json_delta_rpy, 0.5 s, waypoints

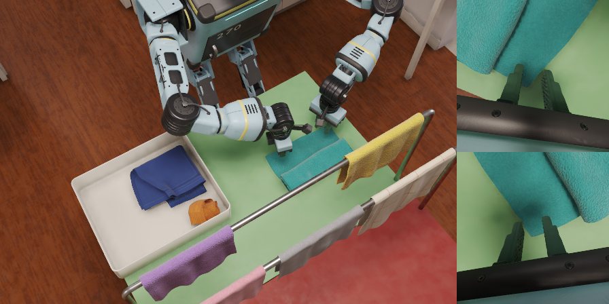R 471 -76 845, -1 7 -100, 95 -32 -3, 28. L 474 93 843, 1 -8 -100, -95 -32 2, 28. Base. Camera 1150 -612 2372, -44 22 -87, 51 86 -4

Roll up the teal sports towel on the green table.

{"right": {"position": {"x": 10.7, "y": -11.2, "z": 23.8}, "rotation": {"roll": 5.7, "pitch": 3.6, "yaw": -22.2}, "grip": 0.38}, "left": {"position": {"x": 10.7, "y": 12.4, "z": 23.6}, "rotation": {"roll": -6.0, "pitch": 3.7, "yaw": 21.7}, "grip": 0.37}, "base": {"forward": 0.0, "left": -0.1, "turn_left": 0.0}}
